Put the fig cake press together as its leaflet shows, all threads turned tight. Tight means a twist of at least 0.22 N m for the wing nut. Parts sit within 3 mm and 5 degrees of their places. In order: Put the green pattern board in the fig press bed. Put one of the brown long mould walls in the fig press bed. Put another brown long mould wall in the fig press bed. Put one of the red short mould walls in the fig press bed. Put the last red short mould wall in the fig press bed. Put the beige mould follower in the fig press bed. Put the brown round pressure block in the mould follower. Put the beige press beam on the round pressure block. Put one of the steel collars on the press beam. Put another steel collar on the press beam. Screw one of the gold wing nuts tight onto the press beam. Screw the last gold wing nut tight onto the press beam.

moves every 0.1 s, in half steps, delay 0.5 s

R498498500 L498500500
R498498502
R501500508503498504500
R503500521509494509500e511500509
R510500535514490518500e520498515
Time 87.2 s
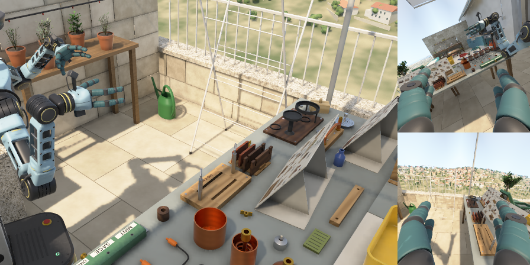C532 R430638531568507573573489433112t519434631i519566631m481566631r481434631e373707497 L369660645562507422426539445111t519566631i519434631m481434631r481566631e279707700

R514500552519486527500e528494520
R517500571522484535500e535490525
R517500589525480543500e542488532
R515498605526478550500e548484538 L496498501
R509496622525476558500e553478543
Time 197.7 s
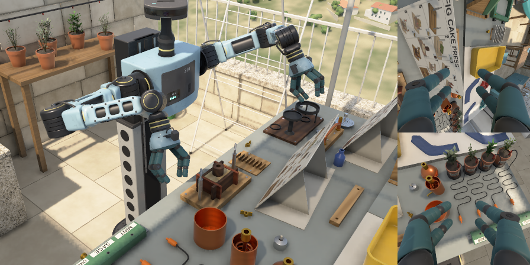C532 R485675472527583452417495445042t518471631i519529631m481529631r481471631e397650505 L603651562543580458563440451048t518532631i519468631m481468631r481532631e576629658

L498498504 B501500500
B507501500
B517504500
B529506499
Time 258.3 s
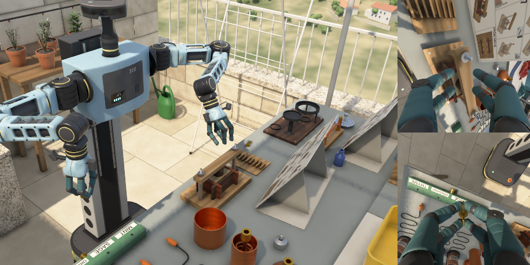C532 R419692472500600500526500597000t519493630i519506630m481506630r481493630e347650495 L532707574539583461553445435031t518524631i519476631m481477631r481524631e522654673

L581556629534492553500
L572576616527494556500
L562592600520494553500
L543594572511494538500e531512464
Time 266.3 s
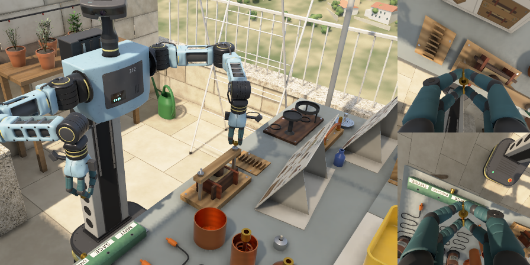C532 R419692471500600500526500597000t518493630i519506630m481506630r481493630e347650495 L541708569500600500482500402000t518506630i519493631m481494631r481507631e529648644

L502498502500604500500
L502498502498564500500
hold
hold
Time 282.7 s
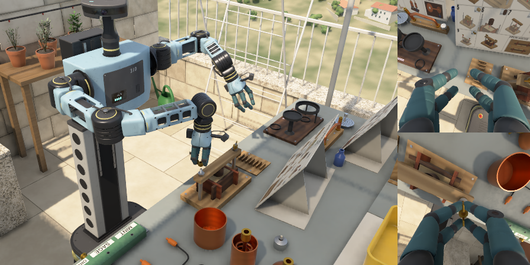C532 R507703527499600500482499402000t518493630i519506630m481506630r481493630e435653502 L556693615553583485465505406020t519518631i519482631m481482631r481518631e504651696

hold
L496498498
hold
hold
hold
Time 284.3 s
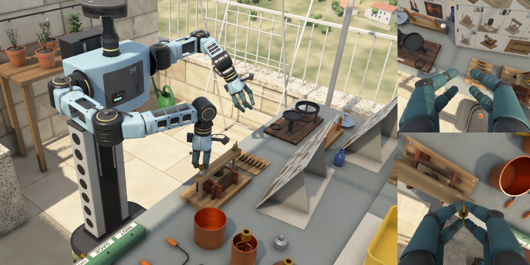C532 R507706526500600500484500401000t518493630i519506630m481506630r481493630e434654502 L556693615553583485465505406020t519518631i519482631m481482631r481518631e504651696

R496506501500564498500
R498502500500602498500
R498502500500622500500
R498502500500606500500
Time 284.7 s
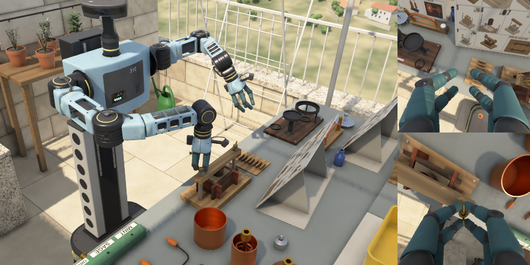C532 R507709526499600500483500401000t518493630i519506630m481506630r481493630e434655502 L556692615553583485465505406020t519518631i519482631m481482631r481518631e504651696

R498502500500566500500
hold
hold
hold
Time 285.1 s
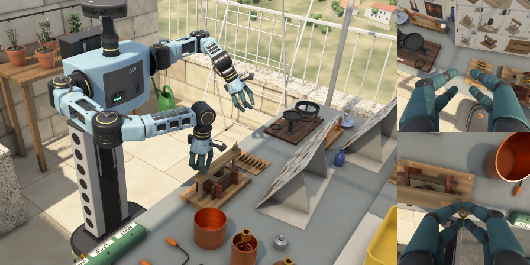C532 R507709527500600500439500421000t518493630i519506630m481506630r481493630e434656502 L556692615553583485465505406020t519518631i519482631m481482631r481518631e504651696

hold
R498500500t500512494i501478487m501476484r501524485
R498496500500498498500t500499500i500499500m500499500r500499500
R496484500491492489500t500498500i500502500m500502500r500498500
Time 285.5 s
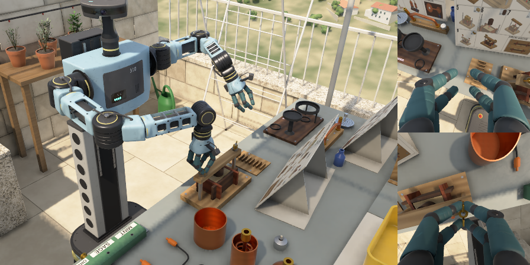C532 R507709527500600500419500442000t518493630i519506630m481506630r481493630e434657502 L556692615553583485465505406020t519518631i519482631m481482631r481518631e504651696

R492472497481482477500t500496500i500504500m500504500r500496500
R487464488465468461500t500495500i500506500m500506500r500495500
R478466479452456450500t500494501i500507500m500507500r500495500
R473478472446452445500t500497501i500505500m500505500r500496500
R473488474450454447500
R480494483466468464500r500502499
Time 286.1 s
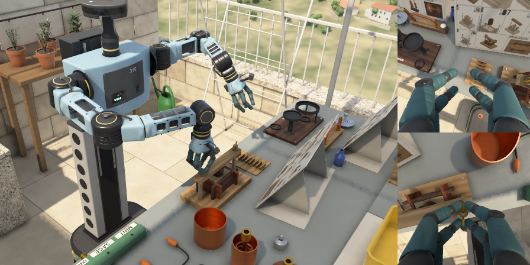C532 R507707526506600495421501438003t518490630i519509631m481509631r481489631e432655500 L556693615553583485465505406020t519518631i519482631m481482631r481518631e504651696

Rr500507498
Rr500511497
Rr500512497
Rr500514497
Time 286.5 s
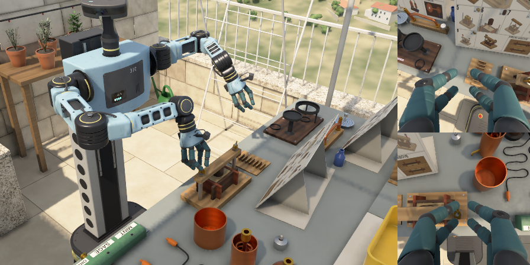C532 R504703522544585471444501417014t518485631i519515631m481515631r481477633e420652491 L556692615553583485465505406020t519518631i519482631m481482631r481518631e504651696

R497500496r500514496
R497504496t500506500i500495500m500496500r500505498
R497514496r500497500
R496520498t500506500m500496500r500494501
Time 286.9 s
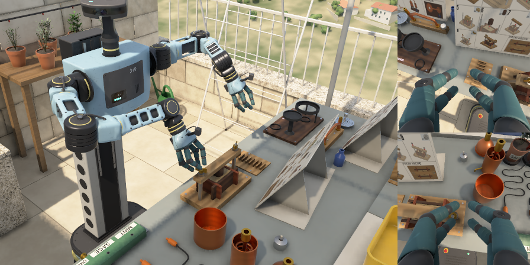C532 R503702521549582470447500415014t518485631i519515631m481515631r481477632e417652489 L556693615553583485465505406020t519518631i519482631m481482631r481518631e504651696

R496524501t500506500i500495500m500496500r500494502
R499522512t500505500i500495500m500496500e511500505
R505522539i500495500m500496500e530502516
R518520563i500495500m500496500
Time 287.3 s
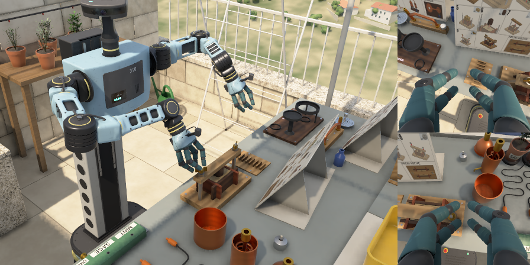C532 R503703520549582470447500415005t518490631i519512631m481512631r481488629e417652489 L556692614553583485465505406020t519518631i519482631m481482631r481518631e504651696

R538518567m500496500
R557512547t500505498i500494497m500496498r500496503
R559502513i500494497m500496498r500500501
R547500478i500494497r500504499
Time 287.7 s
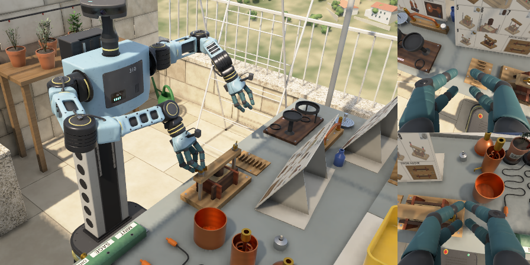C532 R504704524549582470447501415000t518494632i519508632m481508631r481494626e418652490 L556692615553583485465505406020t519518631i519482631m481482631r481518631e504651696

R519500444m500498499
R489498426
R459500428
R440502448t500504498r500503499
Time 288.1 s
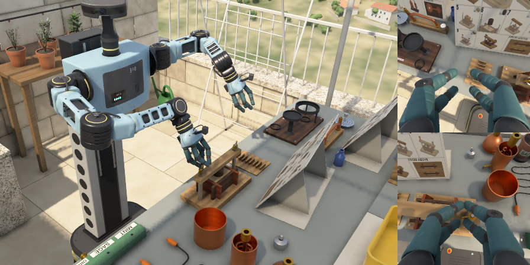C532 R513707531548582470447500415000t518495632i519507632m481504629r481487630e428654497 L556693615553583485465505406020t519518631i519482631m481482631r481518631e504651696

R434504484i500495497
R445500521
R468502559t500503498
R498502576
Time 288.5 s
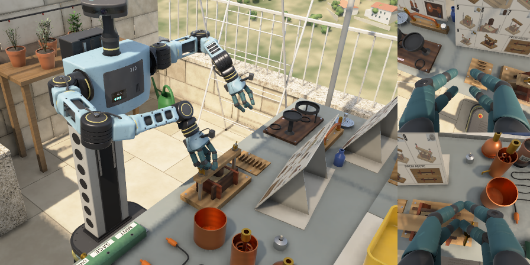C532 R513706521548582470447500415000t518495632i519507632m481499627r481486630e424653493 L556693615553583485465505406020t519518631i519482631m481482631r481518631e504651696

R533502571i500495498
R556502549
R561502514
R547500478
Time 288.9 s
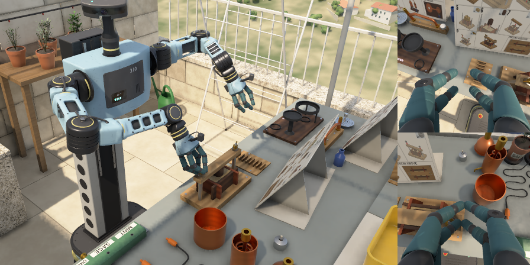C532 R504706523549582470447500415000t518495631i519507631m481504629r481490629e418653490 L556692614553583485465505406020t519518631i519482631m481482631r481518631e504651696

R519498444
R489498426t500502499i500496498
R461500429
R440502446
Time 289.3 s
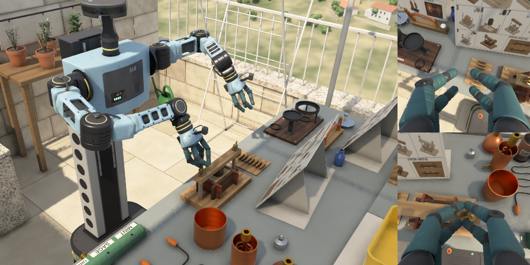C532 R512707531548582469447500415000t518495631i519507631m481504629r481489629e428654497 L556693615553583485465505406020t519518631i519482631m481482631r481518631e504651696

R434504482
R443500519
R468502559
R497502576
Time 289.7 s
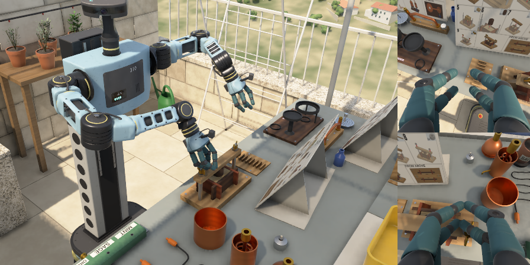C532 R512707520548582470447500415000t518494631i519507631m481499627r481486630e424654493 L556693615553583485465505406020t519518631i519482631m481482631r481518631e504651696

R533502573
R554502549
R561502514
R547500478
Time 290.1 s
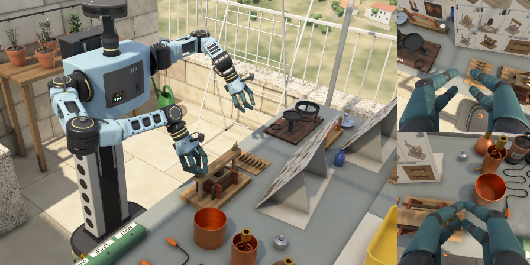C532 R504707523549582470447500415000t518495631i519507631m481504629r481490629e418654490 L556692614553583485465505406020t519518631i519482631m481482631r481518631e504651696

R521498446
R491498428
R461500429i500497498e442492461
R440504444
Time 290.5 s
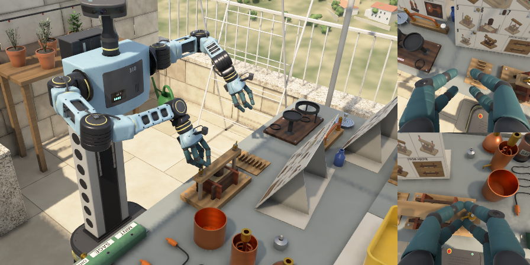C532 R512707531548582469447500415000t518494631i519507631m481504629r481489629e428655497 L556693615553583485465505406020t519518631i519482631m481482631r481518631e504651696

R434504480
R443500519
R467502556t500502499
R495504576
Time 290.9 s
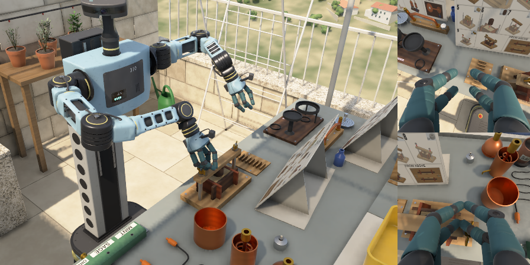C532 R512707520548582470447500415000t518495631i519508630m481499627r481486630e424655494 L556693615553583485465505406020t519518631i519482631m481482631r481518631e504651696

R531502572
R554502551
R561500516
R549500480
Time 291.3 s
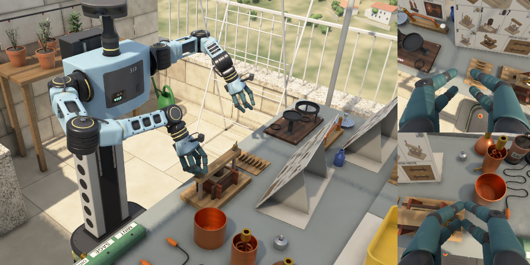C532 R504707523549582470447500415000t518495631i519508630m481504629r481490629e418654490 L556692614553583485465505406020t519518631i519482631m481482631r481518631e504651696

R523498446
R493498429
R463500427
R440504444
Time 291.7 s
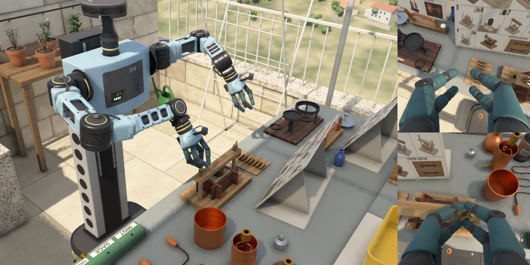C532 R511708531548582469447500415000t518495631i519508630m481504629r481489629e428655497 L556693615553583485465505406020t519518631i519482631m481482631r481518631e504651696

R434504480
R440500513
R459500539t500501499
R474502543
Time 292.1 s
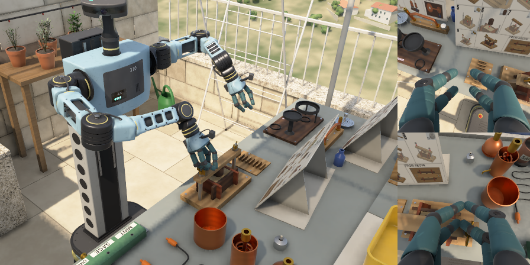C532 R512707520548582470447500415000t518495631i519508630m481499627r481486630e424655494 L556693615553583485465505406020t519518631i519482631m481482631r481518631e504651696

R490502531
Rt500502499
hold
hold
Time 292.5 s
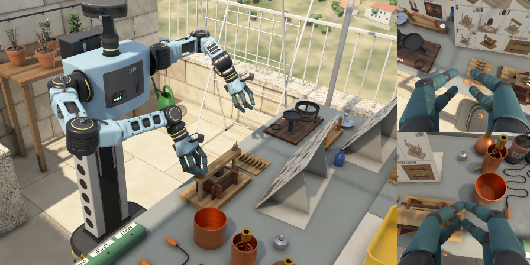C532 R504707520549582470447500415000t518495631i519508630m481503629r481489629e417655490 L556692614553583485465505406020t519518631i519482631m481482631r481518631e504651696

hold
R497490496t500501499i500497499
R497482492502500502500t500496500i500503500m500505501r500496501
R503482494512508516500t500487501i500511501m500512502r500493502
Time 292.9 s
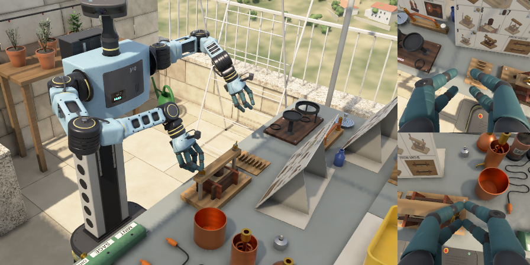C532 R503708524549582470447500415000t518494630i519508630m481504629r481490629e419655491 L556692615553583485465505406020t519518631i519482631m481482631r481518631e504651696

R510488501524518531500t500484501i500515501m500515502r500491502
R517494508540530549500i500512501m500512501r500493501
R523496513549534559500t500494500
R522498517549532557500t500499500i500502500r500494501
R516498516541526545500r500492502
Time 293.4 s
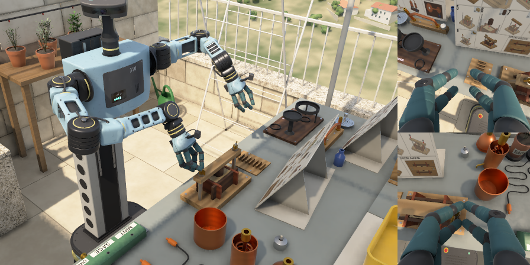C532 R503706524548583470447500415000t518492630i519509630m481506630r481488630e419654491 L556693615553583485465505406020t519518631i519482631m481482631r481518631e504651696

R507498509525516527500t500501500i500499500m500501500r500496501
Rr500499500
Rt500501500r500501500
R496500500t500501500i500499500
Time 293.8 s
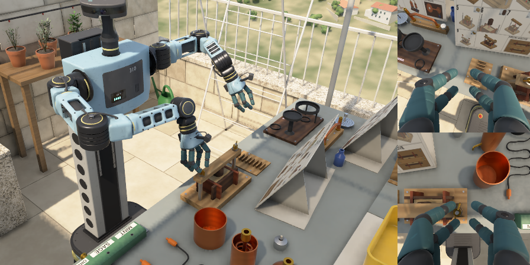C532 R505705525517598486433501426027t518478631i519522631m481519631r481485630e430654498 L556692615553583485465505406020t519518631i519482631m481482631r481518631e504651696

hold
hold
hold
R498508498500514500500t500505500i500495500m500495500r500505500
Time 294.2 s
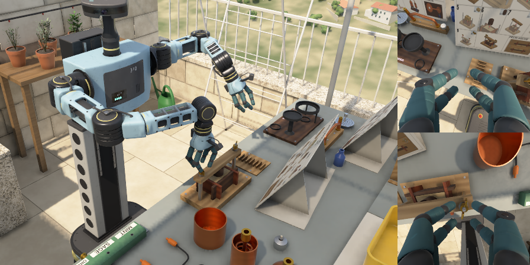C532 R507705527500600500426500432026t518479631i519521631m481520631r481479631e434654502 L556693615553583485465505406020t519518631i519482631m481482631r481518631e504651696

R498518498500526500500
R498526498500534500500t500505500i500495500m500495500r500505500
R498526500500534500500t500505500i500495500m500495500r500505500
R498520500500524500500t500505500i500495500m500495500r500505500
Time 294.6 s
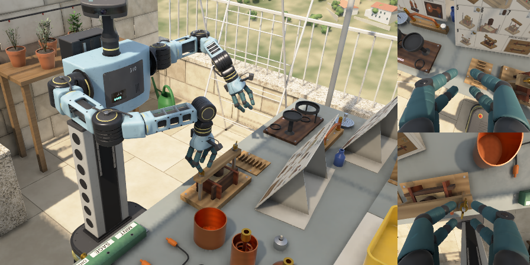C532 R507705527500600500426500432024t518480631i519520631m481520631r481480631e434654502 L556693615553583485465505406020t519518631i519482631m481482631r481518631e504651696

Rt500505500i500495500m500495500r500505500
R496504500500504498500t500505500i500495500m500495500r500505500
R496500500500502498500t500505500i500495500m500495500r500505500
R496498500500508500500t500505500i500495500m500495500r500505500
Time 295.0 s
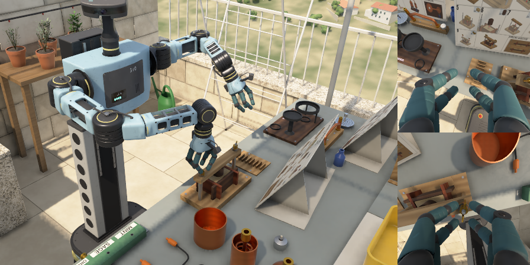C532 R507709526500600500417500444014t518485631i519516631m481515631r481485631e434656502 L556692615553583485465505406020t519518631i519482631m481482631r481518631e504651696

R498498500500516500500t500501500i500499500m500499500
R498498502500526500500t500512494i500483491m500482491r500517491
R496500500500536500500t500522486i500468478m500467477r500531478
R496500500500550500500t500529479i500460466m500458464r500539466
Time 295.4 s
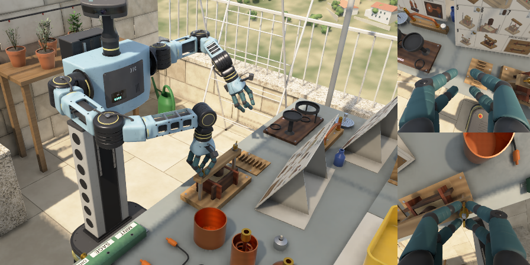C532 R507711526500600500413500451003t518491631i519510631m481510631r481490631e434657502 L556693615553583485465505406020t519518631i519482631m481482631r481518631e504651696

R496498500500562500500t500528480i500461467m500459465r500537468
R496496500500568500500t500527482i500462468m500460466
R496496501500570498500
R496496501498572498500
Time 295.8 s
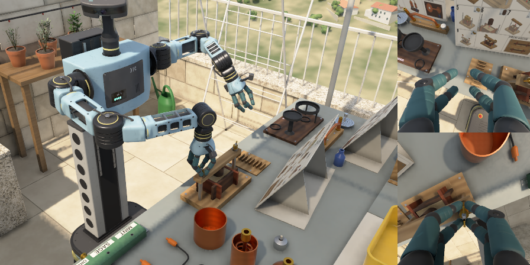C532 R507711526500600500408500461000t518493631i519508631m481509632r481494631e434657502 L556693615553583485465505406020t519518631i519482631m481482631r481518631e504651696

R496496501500572500500
R498496502500572500500
R498496502500572500500
R498496502500572500500
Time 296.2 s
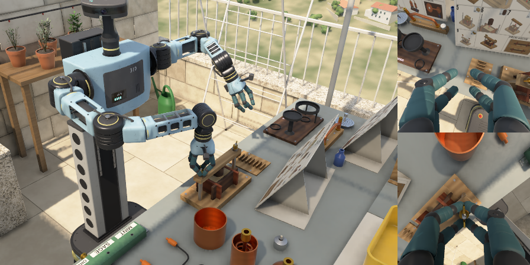C532 R507711526499600500400499496000t518494630i519507630m481508631r481495630e434657502 L556693615553583485465505406020t519518631i519482631m481482631r481518631e504651696

R498496502500574500500
R498496502500574500500
R498496502498574500500
R498496502498572500500
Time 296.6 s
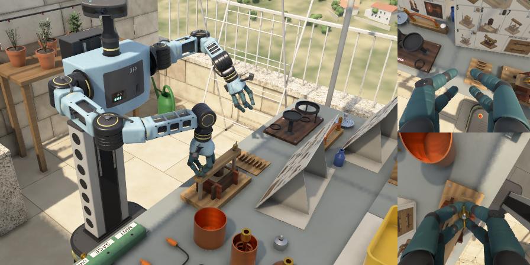C532 R507711526500600500408500539000t518494630i519507630m481508631r481495630e434658502 L556692615553583485465505406020t519518631i519482631m481482631r481518631e504651696

R498496502500572500500
R498496502500574500500
R498496502500572500500i500463469r500536470
R500496502498558500500
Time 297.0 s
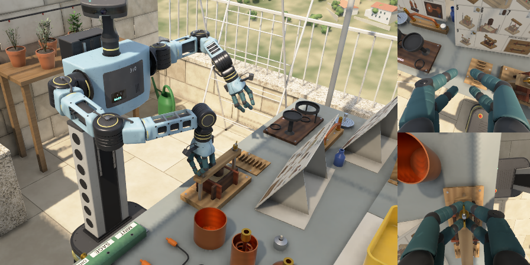C532 R507711526500600500437500578000t518494630i519507630m481508631r481495630e434658502 L556692615553583485465505406020t519518631i519482631m481482631r481518631e504651696

R498498500500480500500t501528481i500464471m500459465r500535471
hold
hold
R498498500t500527482i500462469m500461467r500537469
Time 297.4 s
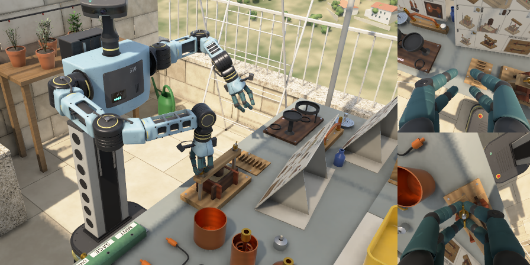C532 R507711526500600500470500595000t518492630i519505630m481509631r481495630e434659502 L556692615553583485465505406020t519518631i519482631m481482631r481518631e504651696

hold
Rt500516492i500476485m500476485r500524485
Rt500501499i500498499m500498499r500502499
Rt500498500i500502500m500502500r500498500
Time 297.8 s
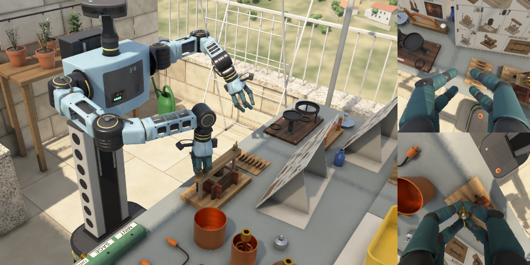C532 R507711527499600500468499595000t519494630i519507631m481506630r481493630e434659502 L556692615553583485465505406020t519518631i519482631m481482631r481518631e504651696

Rt500496500i500504500m500504500r500496500
Rt500491500i500509500m500509500r500491500
Rt500490501i500510500m500510500r500490500
Rt500493501i500507500m500507500r500493500
Ri500503500r500497500
R496486500
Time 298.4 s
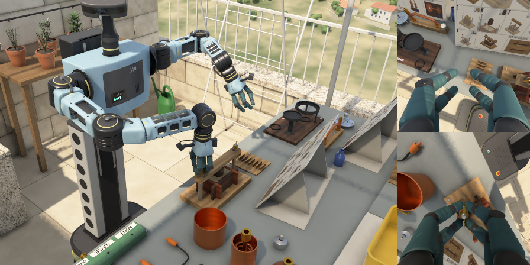C532 R507711527499600500467500594003t519491630i519510631m481509631r481490631e434659502 L556692615553583485465505406020t519518631i519482631m481482631r481518631e504651696

R496458500500498498500
R480428499497488490500
R450404500491468473500
R418396498483448460500
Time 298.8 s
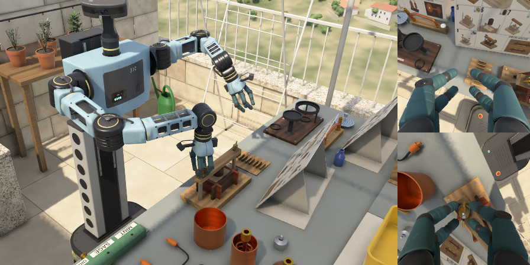C532 R507711527499600500467500594020t519482631i519518631m481518631r481482631e434659502 L556693615553583485465505406020t519518631i519482631m481482631r481518631e504651696

R392402496476436453500
R389426498473440456500
R407462498478454467500
R436490500484470480500
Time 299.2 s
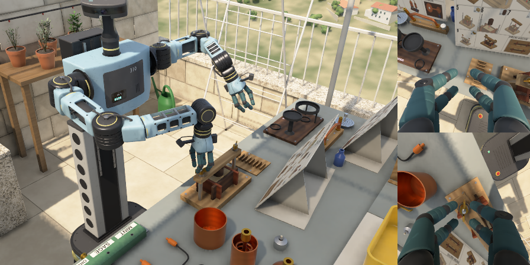C532 R506703526503600499463502593020t519482631i519518631m481518631r481482631e430655498 L556693615553583485465505406020t519518631i519482631m481482631r481518631e504651696

R466502500
R486502500496494498500
hold
hold
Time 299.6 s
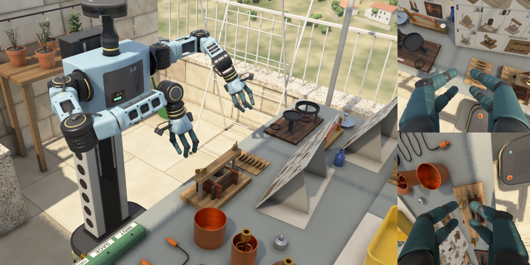C532 R489688526532594491438528573020t519482631i519518631m481518631r481482631e409651486 L556692615553583485465505406020t519518631i519482631m481482631r481518631e504651696

hold
hold
hold
hold
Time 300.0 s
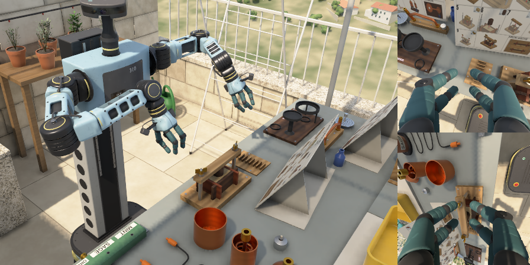C532 R484687526539592490433536565020t519482631i519518631m481518631r481482631e404652485 L556693615553583485465505406020t519518631i519482631m481482631r481518631e504651696

hold
hold
hold
hold
